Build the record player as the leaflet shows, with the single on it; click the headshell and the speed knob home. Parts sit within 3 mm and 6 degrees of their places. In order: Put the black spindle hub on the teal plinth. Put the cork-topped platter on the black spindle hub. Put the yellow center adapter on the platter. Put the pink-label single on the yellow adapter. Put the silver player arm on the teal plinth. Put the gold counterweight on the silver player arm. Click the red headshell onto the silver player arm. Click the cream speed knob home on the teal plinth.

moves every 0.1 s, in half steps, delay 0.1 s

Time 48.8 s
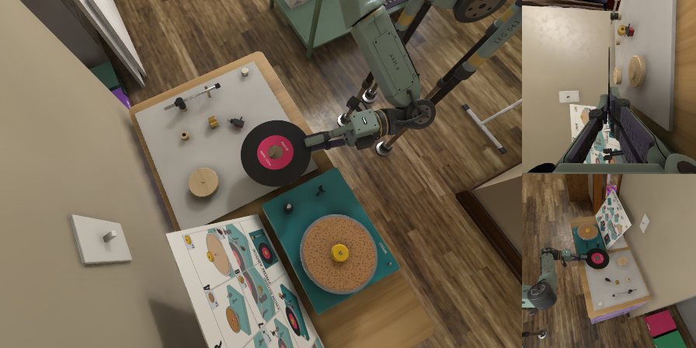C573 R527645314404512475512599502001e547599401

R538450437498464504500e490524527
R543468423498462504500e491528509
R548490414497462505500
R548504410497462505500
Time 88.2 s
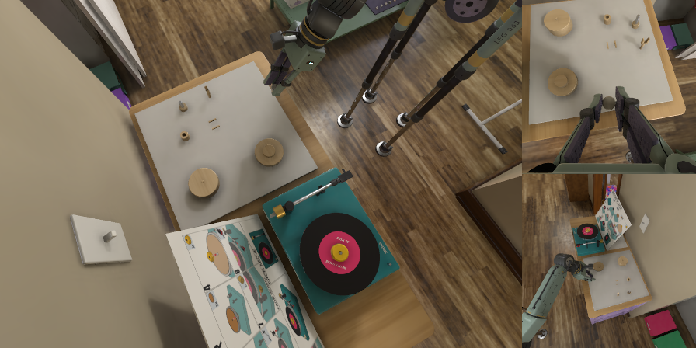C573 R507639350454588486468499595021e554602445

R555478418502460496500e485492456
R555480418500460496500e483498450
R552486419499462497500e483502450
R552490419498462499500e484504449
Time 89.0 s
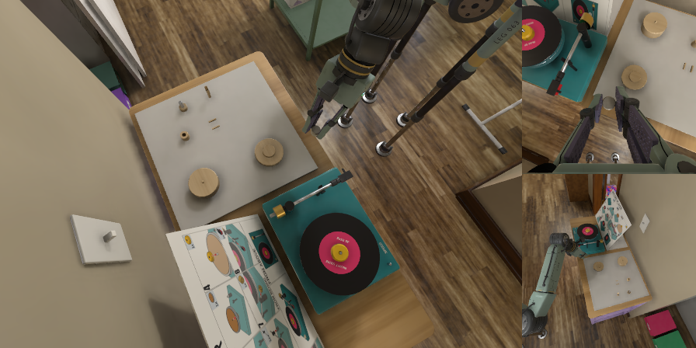C573 R530633313473590465421501561021e546602421

R557502415495462502500e489516440
R558502413494462503500e493514437
R556500412494464503500e495512436
R557500410494470503500e499510429
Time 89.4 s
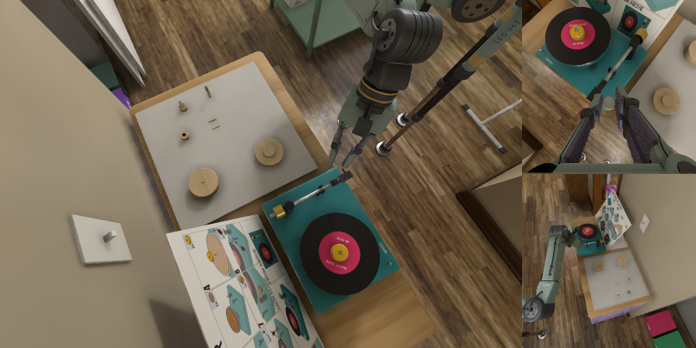C573 R542633295483588456407501538021e545605407

R560502409494476503500e504504425
R561506408496486503500e510500417
R559510407497494501500e517496409
R557518406e521500409
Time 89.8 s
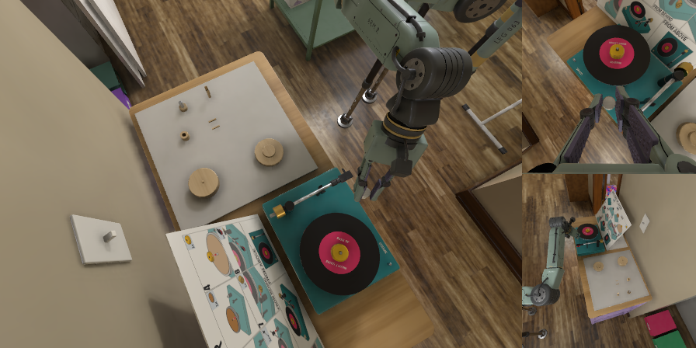C573 R553634279488587451403500524021e546605395

R552530407e525504411
R545542415e524512420
R540548421e525518427
R530548435e521520443
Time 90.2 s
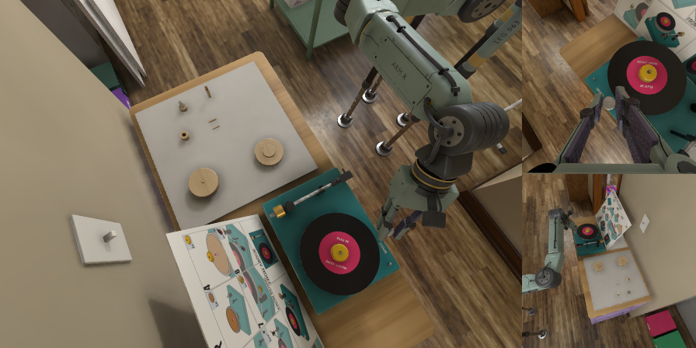C573 R564639260488587451403500523021e551606376

R522542450
R509522475
R501508494
hold
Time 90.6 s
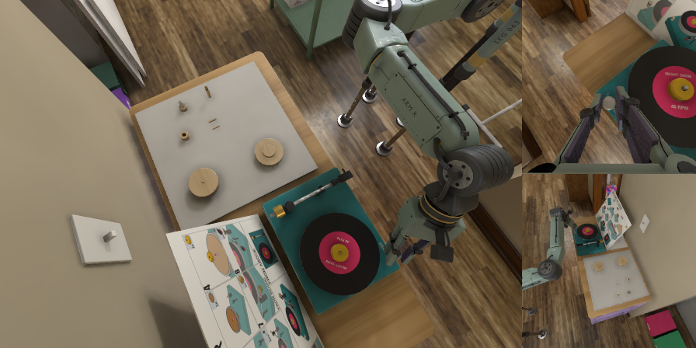C573 R568647249488586451403500523021e554609366

hold
R498504483
R497508471
R498514474
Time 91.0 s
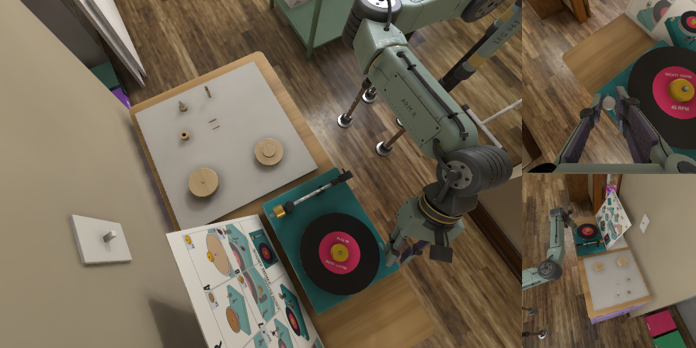C573 R568648248488586451403500524021e555609365

R499516486
hold
R500504500
hold
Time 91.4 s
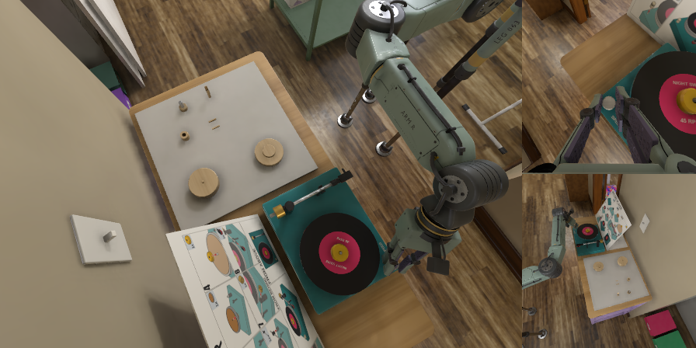C573 R568650244488586451403500524021e556611362

hold
R500502500
R500504500
R500508500
R500510500
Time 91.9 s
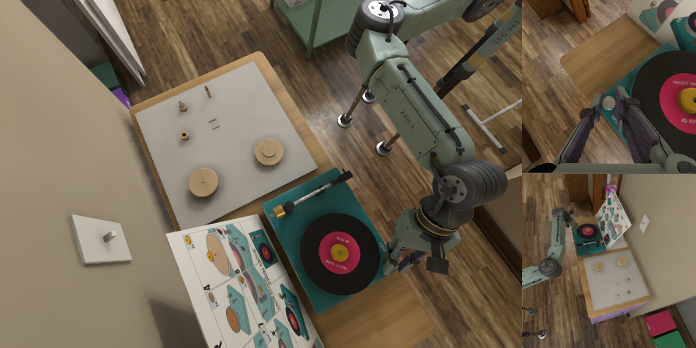C573 R568651244488586451403500524021e556611362

R500512500
R500512500
R500510500
R500510500
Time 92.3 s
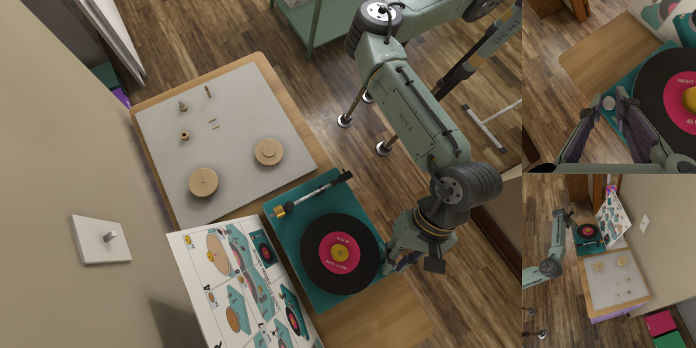C573 R568653244488586451403500524021e556613362

R500510500
R500514500
R500518500
R500522500
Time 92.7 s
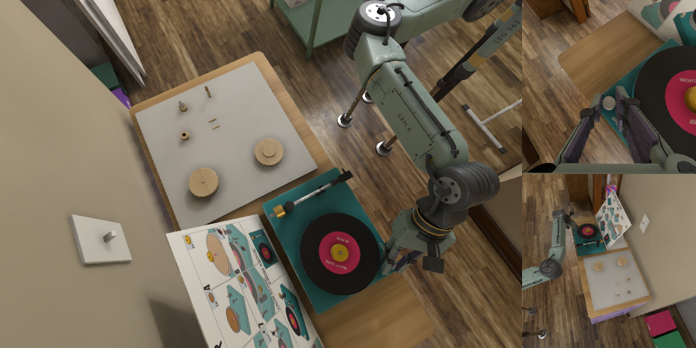C573 R568654244488586450403500524021e555614363

R500526500
hold
hold
R498512499
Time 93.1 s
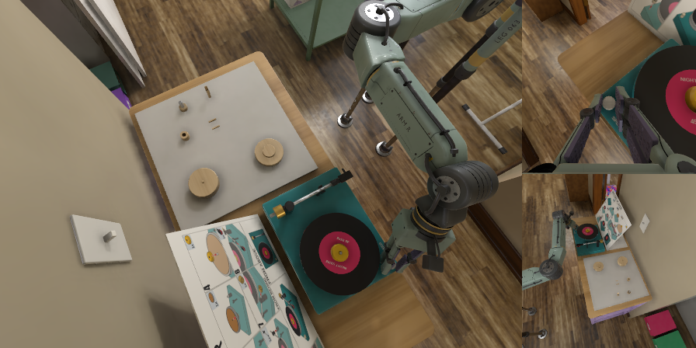C573 R568654244488585449403500524021e555614363

R498502499e504492497
R500496500e503490499
R500494500e502492501
R500492500
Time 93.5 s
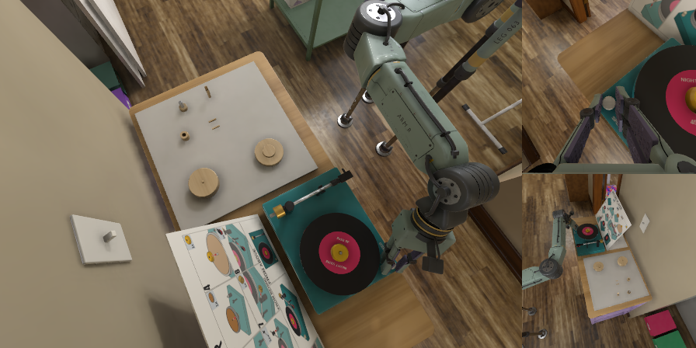C573 R568654244488586451403500524021e556613362

hold
hold
R499496502
R499498502498500499510
hold
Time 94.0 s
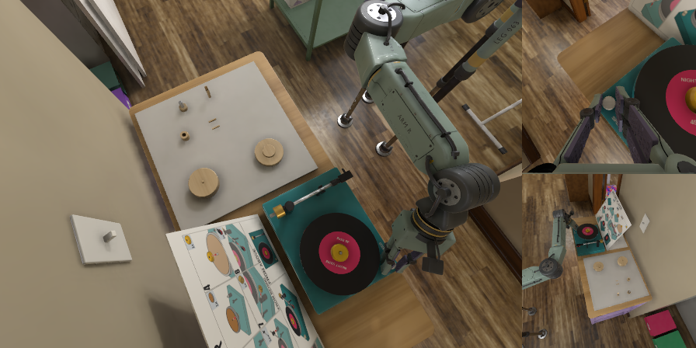C573 R568654244488586451403500524021e556613362

R499500502
hold
R500502500
R500488500
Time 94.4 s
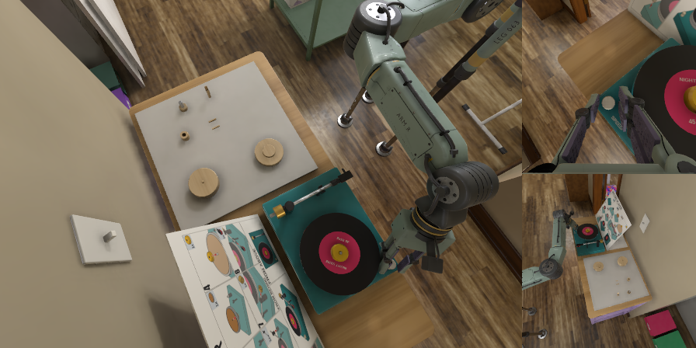C573 R568654245489586450403501524031e555613363

R500472500
R502454501
R503442506
R506428519e503460511
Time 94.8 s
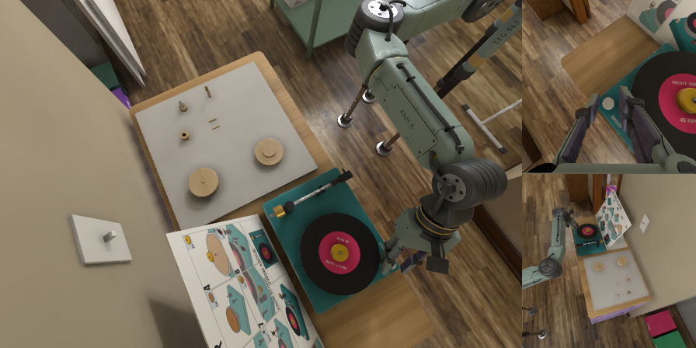C573 R568649245489586450403501524031e556611362

R507420533e498452524
R510418549
R514426555
R510442549
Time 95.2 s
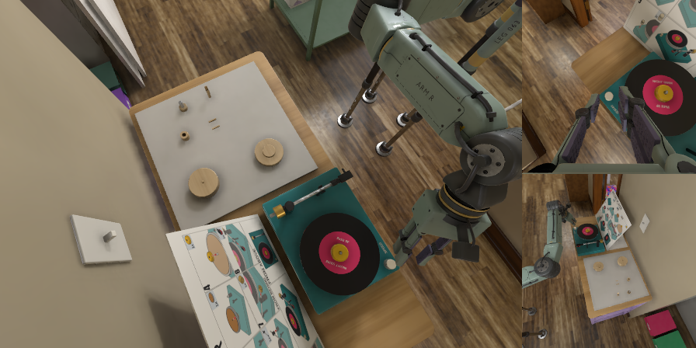C573 R570631253488586450403501524031e555600369

R508458536
R505478521
R502492508
hold
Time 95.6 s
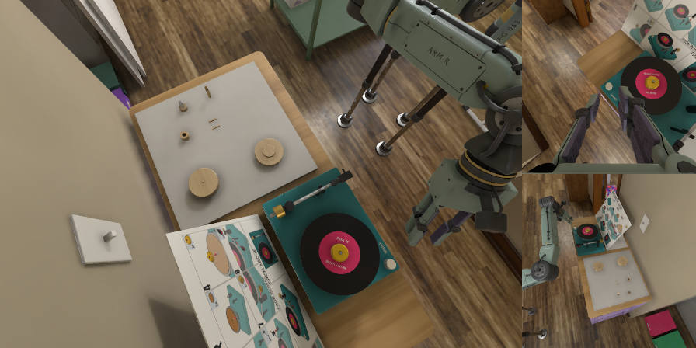C573 R571623259488586450403501524031e554598372

hold
hold
hold
hold
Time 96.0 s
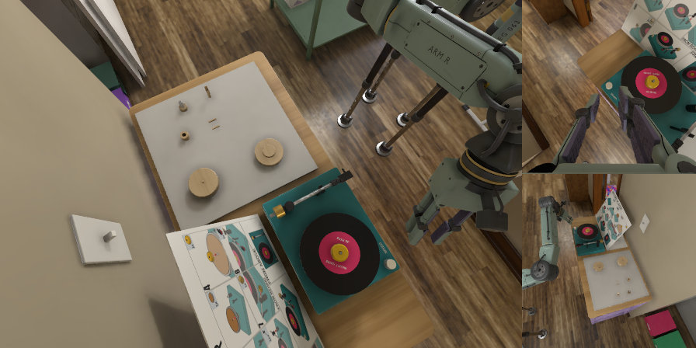C573 R571623259489586450403501524031e555598372

hold
hold
hold
hold
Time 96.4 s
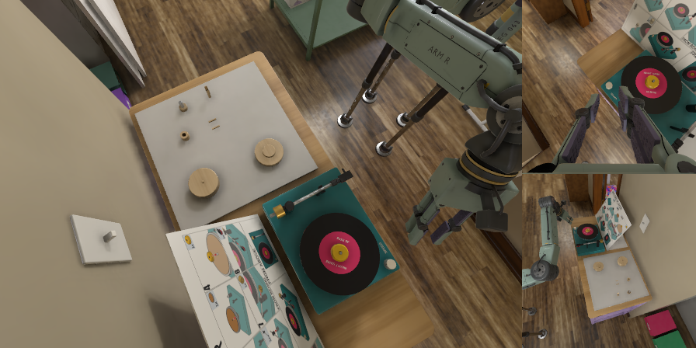C573 R571623259489586450403501524031e555598372

done
